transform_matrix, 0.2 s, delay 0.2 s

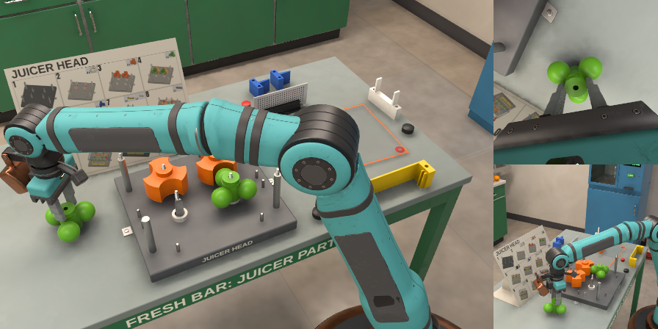R 588 599 73, 0 -1 -100, -76 65 -1, 39. Base. Camera -253 559 884, 66 -32 -68, -45 -89 -1
matrix: -0.651 -0.759 0.002 0.588 -0.759 0.651 -0.006 0.599 0.003 -0.005 -1.000 0.073; gripper: 0.039
base: 0.000 0.000 0.000

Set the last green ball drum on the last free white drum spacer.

matrix: -0.811 -0.586 0.006 0.556 -0.586 0.811 -0.001 0.532 -0.004 -0.004 -1.000 0.144; gripper: 0.024
